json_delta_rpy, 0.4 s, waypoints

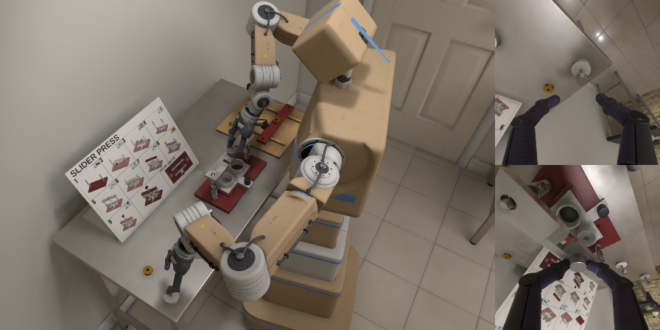R 334 17 155, 35 24 -90, -57 82 0, 21, tips 0 -18 145, 0 19 146. L 367 488 97, 37 20 -91, -49 87 0, 56, tips 0 37 146, 0 -36 147. Base. Camera 3 922 1200, 19 -62 -76, -96 -29 0

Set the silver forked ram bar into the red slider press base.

{"right": {"position": {"x": -0.1, "y": -0.2, "z": -10.3}, "rotation": {"roll": 0.0, "pitch": -0.1, "yaw": 0.0}, "grip": 0.05, "thumb": {"thumb_x": 0.0, "thumb_y": 24.7, "thumb_z": -11.9}, "index": {"index_x": 0.0, "index_y": -36.0, "index_z": -19.0}}, "left": {"position": {"x": -0.1, "y": 0.0, "z": 0.0}, "thumb": {"thumb_x": 0.0, "thumb_y": 0.7, "thumb_z": 0.2}, "index": {"index_x": 0.0, "index_y": -0.4, "index_z": 0.0}}}
